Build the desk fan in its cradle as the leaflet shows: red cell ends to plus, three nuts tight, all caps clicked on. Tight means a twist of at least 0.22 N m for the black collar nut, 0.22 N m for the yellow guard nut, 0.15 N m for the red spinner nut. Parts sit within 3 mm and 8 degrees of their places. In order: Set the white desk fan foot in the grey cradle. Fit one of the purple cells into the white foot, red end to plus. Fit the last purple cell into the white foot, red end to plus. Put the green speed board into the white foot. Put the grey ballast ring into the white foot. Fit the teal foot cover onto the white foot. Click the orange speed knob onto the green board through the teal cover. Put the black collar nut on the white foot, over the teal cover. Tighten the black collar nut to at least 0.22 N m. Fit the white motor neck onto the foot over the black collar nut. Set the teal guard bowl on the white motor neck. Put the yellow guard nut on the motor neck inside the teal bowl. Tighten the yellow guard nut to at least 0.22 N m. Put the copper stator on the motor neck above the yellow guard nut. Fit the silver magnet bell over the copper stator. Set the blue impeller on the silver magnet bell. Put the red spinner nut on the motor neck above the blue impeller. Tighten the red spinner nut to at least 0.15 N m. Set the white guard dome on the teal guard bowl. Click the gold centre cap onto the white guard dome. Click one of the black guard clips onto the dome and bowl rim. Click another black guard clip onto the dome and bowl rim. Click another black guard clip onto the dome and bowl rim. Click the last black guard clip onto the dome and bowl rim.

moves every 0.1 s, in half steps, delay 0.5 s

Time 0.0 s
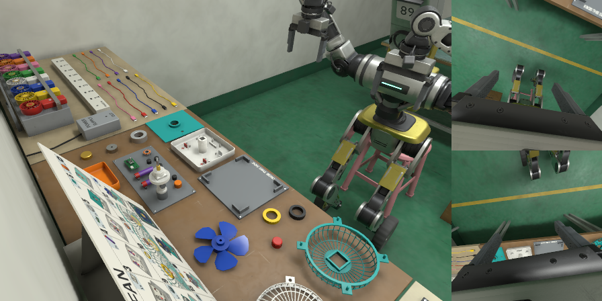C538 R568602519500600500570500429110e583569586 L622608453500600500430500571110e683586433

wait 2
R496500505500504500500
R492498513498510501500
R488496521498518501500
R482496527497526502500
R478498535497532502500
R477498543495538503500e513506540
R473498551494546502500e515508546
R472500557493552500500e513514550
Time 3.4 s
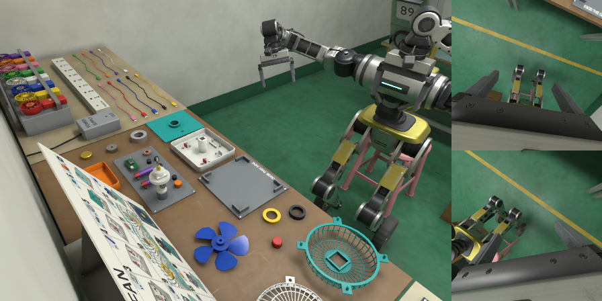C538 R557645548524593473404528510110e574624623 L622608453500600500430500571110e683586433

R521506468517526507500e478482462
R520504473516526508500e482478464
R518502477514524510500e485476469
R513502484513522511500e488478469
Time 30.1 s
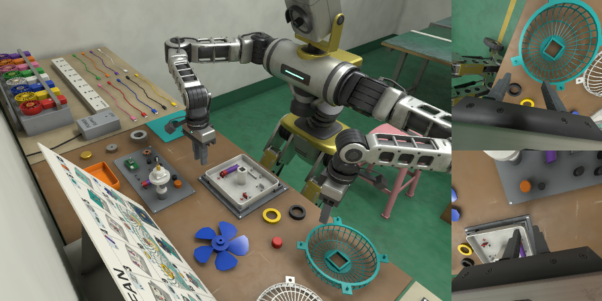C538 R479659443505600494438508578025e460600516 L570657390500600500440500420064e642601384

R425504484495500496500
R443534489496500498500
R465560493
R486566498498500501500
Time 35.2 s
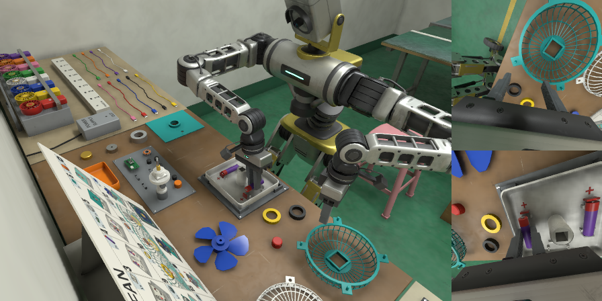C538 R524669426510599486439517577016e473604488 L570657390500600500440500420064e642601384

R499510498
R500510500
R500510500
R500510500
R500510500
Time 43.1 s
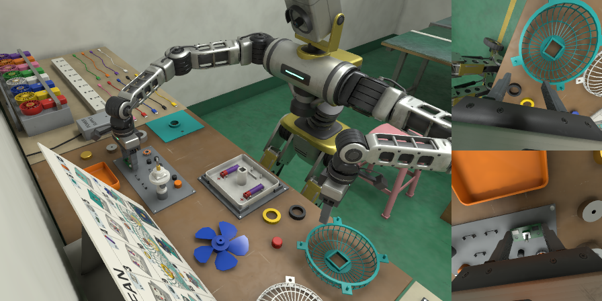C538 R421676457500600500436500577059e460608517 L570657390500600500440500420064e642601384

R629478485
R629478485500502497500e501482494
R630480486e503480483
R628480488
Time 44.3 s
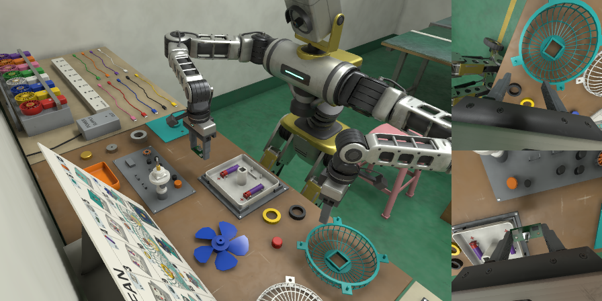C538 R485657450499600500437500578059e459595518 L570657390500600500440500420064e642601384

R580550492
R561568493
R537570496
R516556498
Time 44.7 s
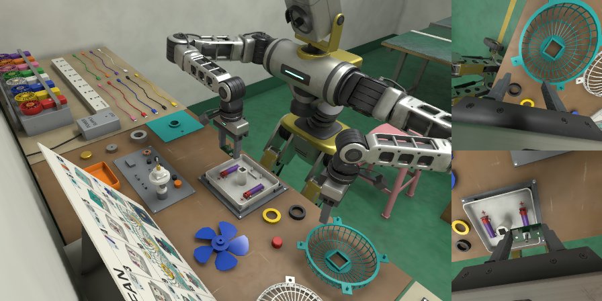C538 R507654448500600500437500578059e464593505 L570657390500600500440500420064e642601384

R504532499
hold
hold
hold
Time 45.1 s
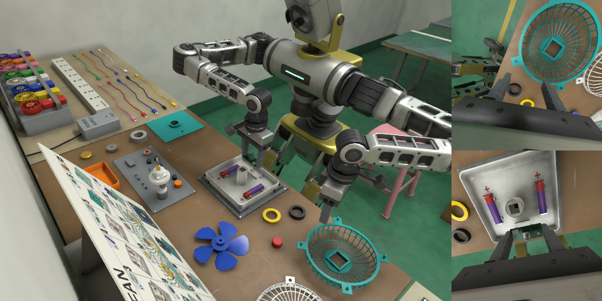C538 R524663446499600501438499578059e470598492 L570657390500600500440500420064e642601384

R500500500
R499504498499500498500
R500506497
R499508498
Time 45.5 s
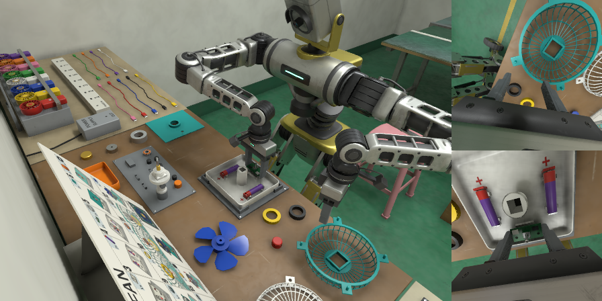C538 R527671446500600500438500578059e471602490 L570657390500600500440500420064e642601384

R500508500
R500508500
R500506500
R500506500
R500504500
R500504500
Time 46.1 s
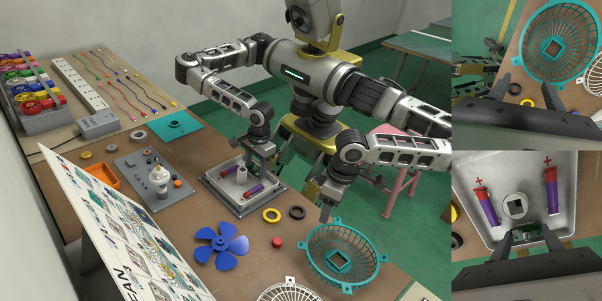C538 R527672446500600500438500578059e471603490 L570657390500600500440500420064e642601384

R500504500
hold
hold
R500500500500500500514
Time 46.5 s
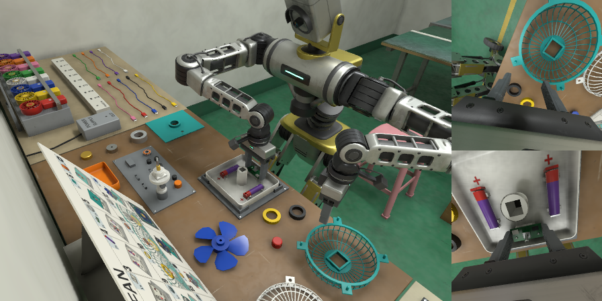C538 R526674446500600500438500578059e471604490 L570657390500600500440500420064e642601384

R500496500500500500509
R498480501e497480502
R491460504500498500500
R476446512500492500500
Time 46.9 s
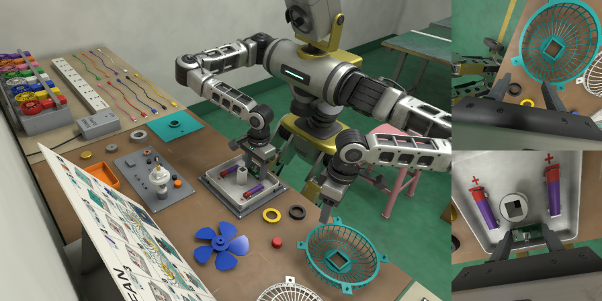C538 R526674446500600500438500578059e471604490 L570657390500600500440500420064e642601384

R458444520500488500500
R438452529500484500500
R428464536500480500508
R424480539500478500500
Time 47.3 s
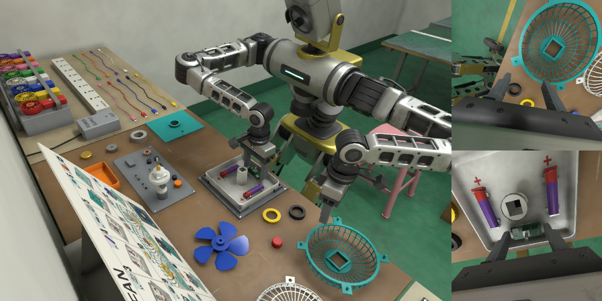C538 R526673446500600500438500578068e471603490 L570657390500600500440500420064e642601384

R423492537500478500500
R414500541503476500500
R401504548501472502500
R393508553500470500500
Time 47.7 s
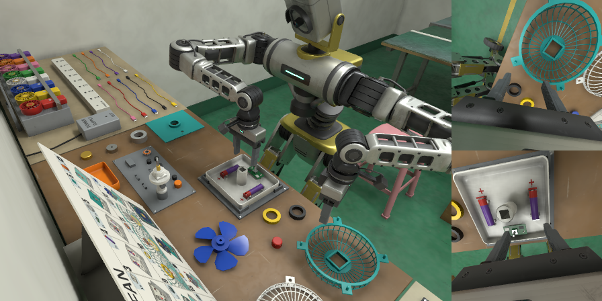C538 R516661451500600499430501572068e466596499 L570657390500600500440500420064e642601384

R389510554500468500500
R387510555501468502500e501502592
R387510555501468502500
R389510554500468500500
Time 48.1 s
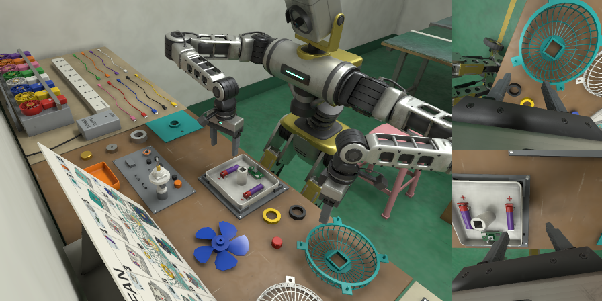C538 R498659459500600500419500558076e460595517 L570657390500600500440500420064e642601384

R387510555500468500500
R387510555501466502500
R387510555501466502500
R387510555501468502500e508502529
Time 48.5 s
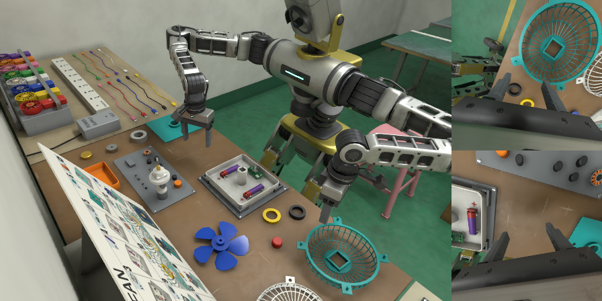C538 R474661471500600500408500538076e458597539 L570657390500600500440500420064e642601384

R389510554500468500500e505502518
R395510549498470501500e502500506
R406510544500472503500
R431512531500480503500
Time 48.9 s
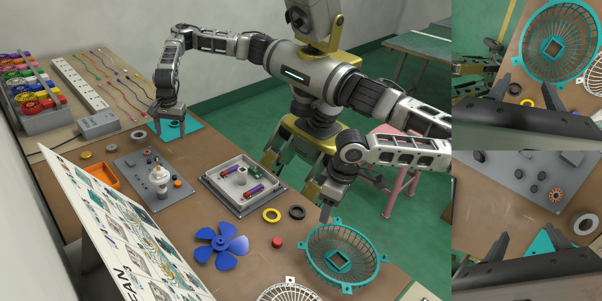C538 R450663483501600500401501515076e460599553 L570657390500600500440500420064e642602384

R459516519501488502500
R482512505501494502500
hold
R500500500
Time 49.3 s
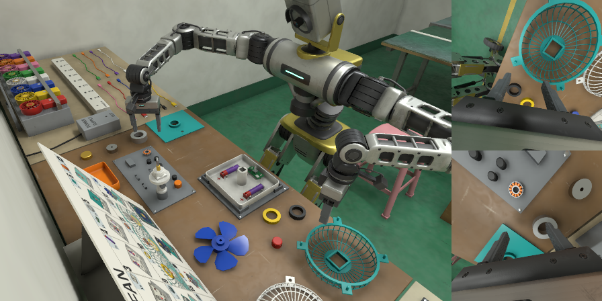C538 R430665493501600500400501496076e461600557 L570657390500600500440500420064e642601384

hold
R500502500
R499516498
R500530497
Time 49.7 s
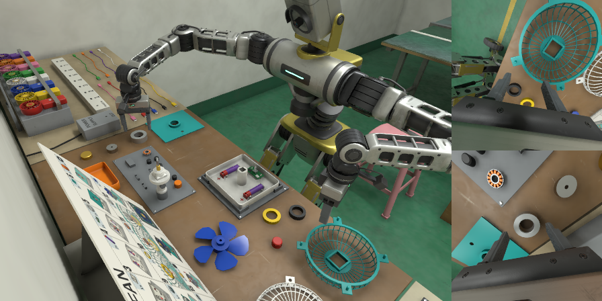C538 R419668497500600500401500485076e461601555 L570657390500600500440500420064e642601384

R502538499
R500534500
R500520500
R500506500
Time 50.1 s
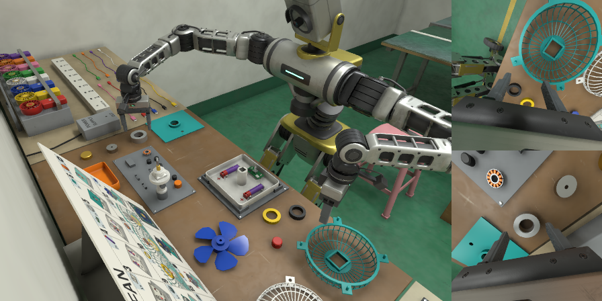C538 R419668497500600500401500485076e461601556 L570657390500600500440500420064e642601384

hold
R500500500499500498460
R500500500499500498460
R500500500500500500460
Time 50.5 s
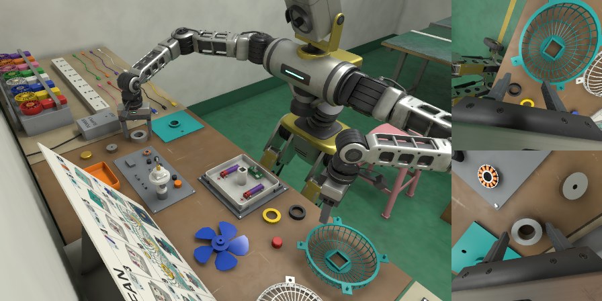C538 R420675497500600500401500485076e460603554 L570657390500600500440500420064e642601384

R500500500501500502490
R500500500500500500490
R500500500500500500490
hold
hold
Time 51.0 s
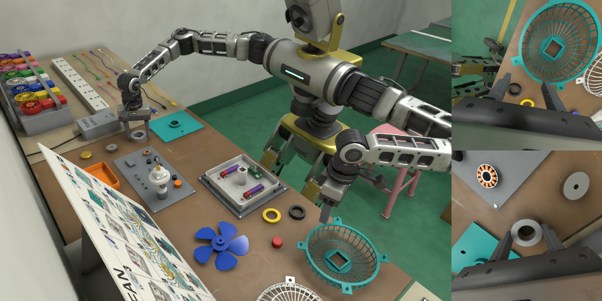C538 R420676497500600500401500485059e460604554 L570657390500600500440500420064e642601384

hold
hold
R508486494
R522470487
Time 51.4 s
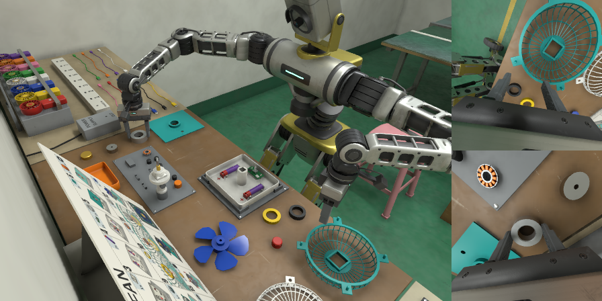C538 R420676497500600500401500485059e460604554 L570657390500600500440500420064e642601384

R550464467
R576468451
R591474441
R594476439
R597478436e492486469
R600478437e491482460
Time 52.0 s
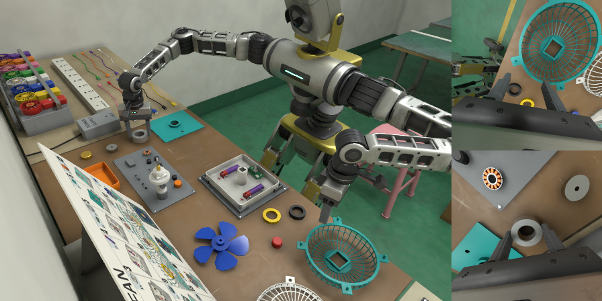C538 R422673496500600500401500485059e460603555 L570657390500600500440500420064e642601384

R601478436
R601478436
R601478436
R601478436
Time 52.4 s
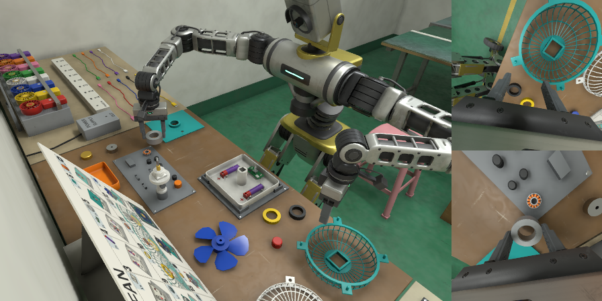C538 R439668485500600500401500485059e460601553 L570657390500600500440500420064e642601384

R603478434
R603478434
R601478436e513484405
R595480437e520480407
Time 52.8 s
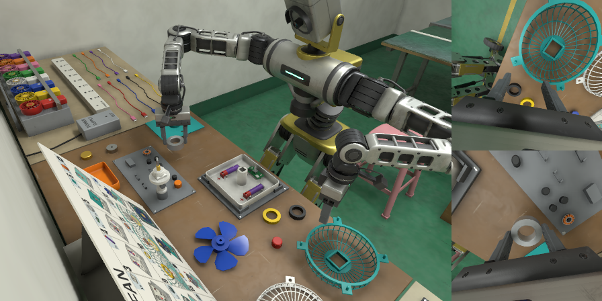C538 R461663471500600500401500485059e458598542 L570657390500600500440500420064e642601384

R587482443
R581486448
R579488449
R576494451
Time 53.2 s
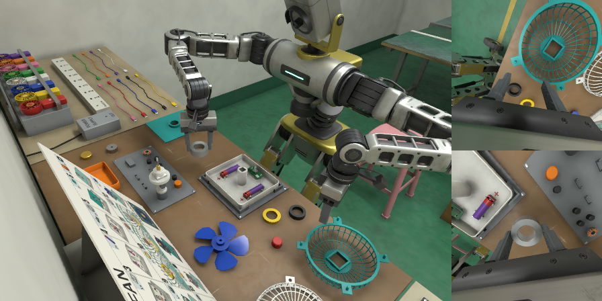C538 R483659457500600500401500485059e458596525 L570657390500600500440500420064e642601384

R559504463
R538512478
R516508491
hold
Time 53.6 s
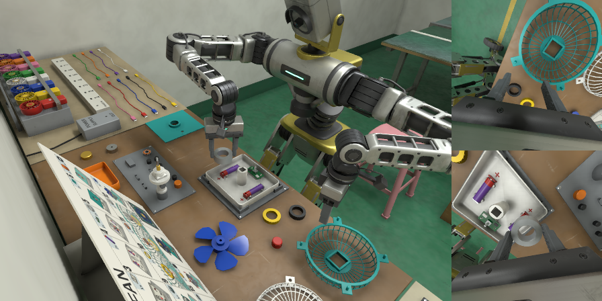C538 R502656445500600500401500485059e464593506 L570657390500600500440500420064e642601384

R499498498
hold
hold
R500502500
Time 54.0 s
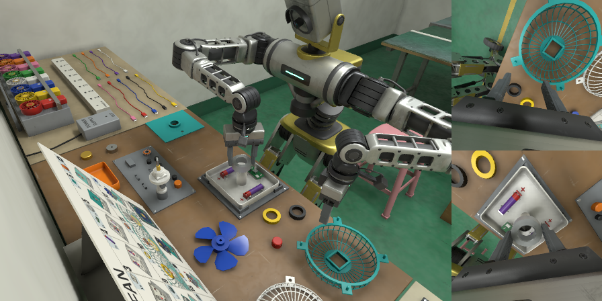C538 R515656437500600500401500485059e470594493 L570657390500600500440500420064e642601384

R500506500
R500508500
R500508500
R500508500
R500508500
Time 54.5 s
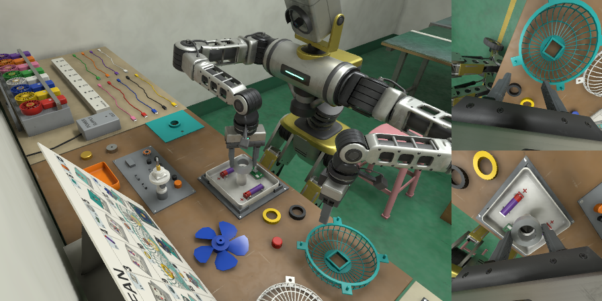C538 R515657437500600500401500485059e470594493 L570657390500600500440500420064e642601384

R500508500
R500506500
hold
hold
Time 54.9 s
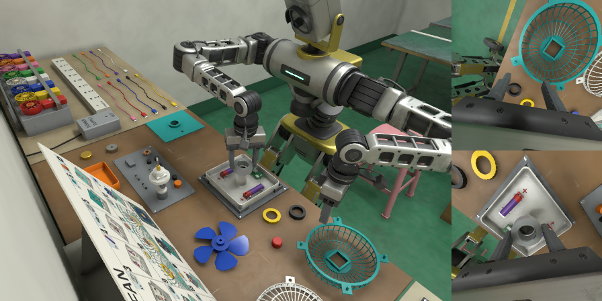C538 R515659437500600500401500485059e470595492 L570657390500600500440500420064e642601384

hold
R500512500
R500526500
R500538500
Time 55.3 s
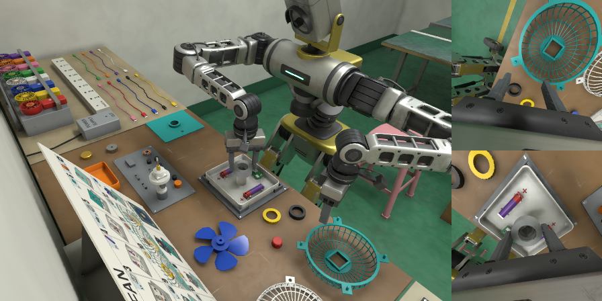C538 R515661437500600500401500485059e470596492 L570657390500600500440500420064e642601384

R500540500
R501538502
R501532502500500500514
R500518500500500500509
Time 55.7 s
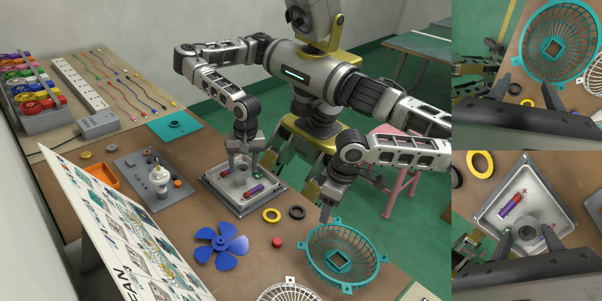C538 R515663437500600500401500485059e470596492 L570657390500600500440500420064e642601384

hold
hold
R500496500
R500476500
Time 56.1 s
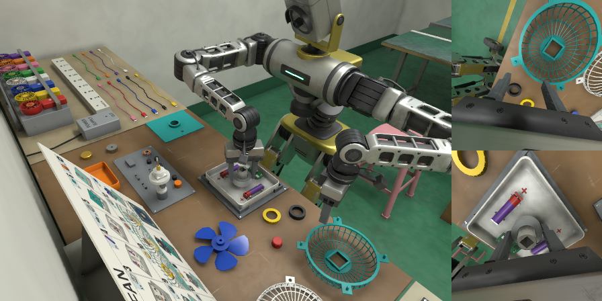C538 R515671437500600500401500485060e471601491 L570657390500600500440500420064e642601384

R498452501
R496434508500498500500
R489432515500496500500
R476456532500494500500
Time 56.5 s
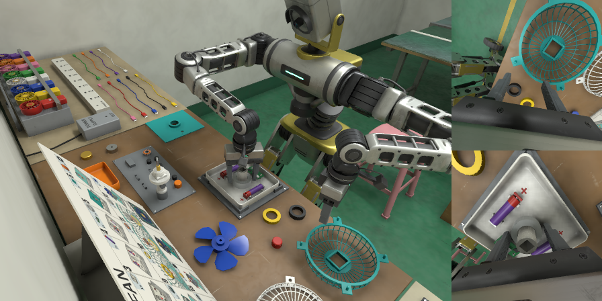C538 R515673437500600500401500485068e471602491 L570657390500600500440500420064e642601384

R465484547500492500495
R460500550500492500500
R463504548500492500500
R465506547501492502500
